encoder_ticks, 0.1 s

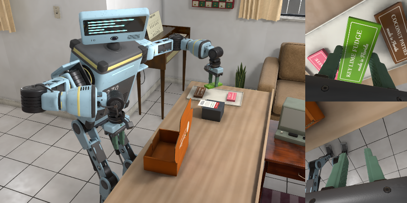R joints 145 66 -121 117 102 -84 43, 426 -343 171, 0 0 -100, 6 -100 0, 29. L joints 101 87 -81 96 89 -88 -104, 406 565 109, 0 0 -100, -92 39 0, 47. Torso joints 444. Base. Camera 1191 -1085 935, -54 70 -47, 79 61 -2
3700,2799,674,3374,3203,1091,2534,29,3198,3041,1132,3144,3063,1044,867,47,444,0,0,2048

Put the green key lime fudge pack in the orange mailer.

3700,2799,674,3374,3203,1092,2534,29,3203,3021,1157,3251,3065,1011,1078,46,444,0,0,2048
